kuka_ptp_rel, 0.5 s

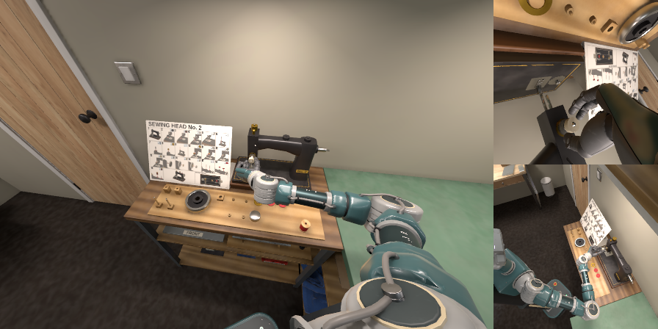R joints 38 56 -60 116 -5 -55 -47, 605 -233 174, 87 -50 1, 39 66 -64, 29, tips 14 24 124, 24 69 126, 6 68 125, -10 40 61, -22 41 55. Torso joints 728. Base. Head -21 44. Camera 130 -34 653, 68 -25 -69, -35 -94 0

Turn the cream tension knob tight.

PTP_REL {A1 16.77, A2 -12.33, A3 -14.16, A4 -7.73, A5 12.96, A6 -36.30, A7 -40.61}
GRIP(27.8)
SET_thumb({thumb_x 1.1, thumb_y 1.3, thumb_z 0.5})
SET_index({index_x 0.0, index_y -1.9, index_z 0.0})
SET_middle({middle_x 1.0, middle_y -0.4, middle_z 1.0})
SET_ring({ring_x 0.2, ring_y -0.3, ring_z 3.4})
SET_little({little_x 0.3, little_y -0.6, little_z 3.2})
